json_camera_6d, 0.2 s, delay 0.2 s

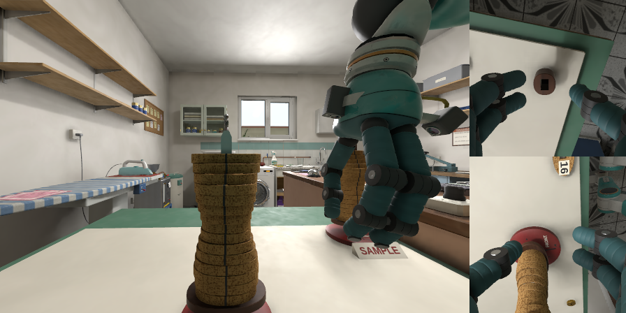R 122 62 179, -22 98 -2, -8 -4 -100, 46, tips 0 -32 145, 12 31 147, -12 31 146. L -412 163 126, 1 100 -1, -99 1 -17, 40, tips 0 29 146, 12 -28 146, -12 -28 146. Base. Head -1 0. Camera 234, 0 -100 0
{"right": {"position": [0.122, 0.062, 0.179], "rotation": [0.972, 0.215, -0.091, -0.085, -0.037, -0.996], "gripper": 0.046, "thumb": [0.000, -0.032, 0.145], "index": [0.012, 0.031, 0.147], "middle": [-0.012, 0.031, 0.146]}, "left": {"position": [-0.412, 0.163, 0.126], "rotation": [0.170, -0.012, -0.985, -0.985, 0.011, -0.170], "gripper": 0.040, "thumb": [0.000, 0.029, 0.146], "index": [0.012, -0.028, 0.146], "middle": [-0.012, -0.028, 0.146]}, "base": [0.000, 0.000, 0.000], "head": [-0.020, 0.000]}

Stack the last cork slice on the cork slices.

{"right": {"position": [0.174, 0.144, 0.147], "rotation": [0.999, 0.040, -0.019, -0.018, -0.020, -1.000], "gripper": 0.046, "thumb": [0.000, -0.032, 0.145], "index": [0.012, 0.031, 0.147], "middle": [-0.012, 0.031, 0.146]}, "left": {"position": [-0.413, 0.163, 0.126], "rotation": [0.170, -0.014, -0.985, -0.985, 0.010, -0.170], "gripper": 0.040, "thumb": [0.000, 0.029, 0.146], "index": [0.012, -0.028, 0.146], "middle": [-0.012, -0.028, 0.146]}, "base": [0.000, 0.000, 0.000], "head": [-0.020, -0.001]}
